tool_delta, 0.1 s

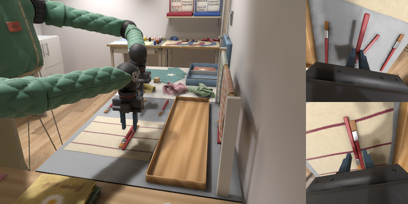R -97 449 851, 0 100 0, 98 0 -22, 34. L -72 423 1115, 0 100 -1, -98 0 22, 11. Base. Camera 494, 0 38 93, 100 1 0

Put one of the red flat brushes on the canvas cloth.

R501500493500500500500 L500500500500500500498 B500500500
